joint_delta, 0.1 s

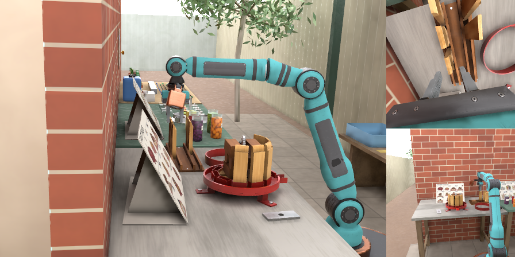R joints 11 17 73 0 90 -97, 812 -150 180, 0 0 -100, -100 7 0, 42. Camera 1168 1720 594, -22 -95 -23, -98 22 4

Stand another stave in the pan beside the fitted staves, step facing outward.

R500499511500491500500
